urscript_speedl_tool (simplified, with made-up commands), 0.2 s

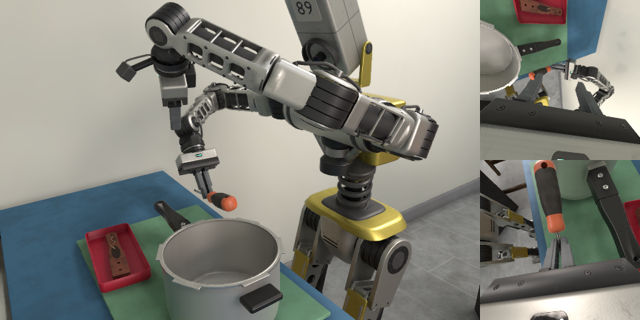R -106 468 997, 29 78 -56, -87 -2 -49, 6. L -147 190 816, -13 83 55, -19 -56 80, 65. Base. Camera 611, -1 35 94, 100 3 0

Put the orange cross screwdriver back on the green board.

right: speedl(in_tool([-0.156, -0.075, 0.170, 0.17, -0.44, -0.07]), a=5)
right: rq_move(255)
left: speedl(in_tool([0.000, 0.000, 0.000, 0.00, 0.00, 0.00]), a=5)
left: rq_move(104)
set_base([0.000, 0.000, 0.00])
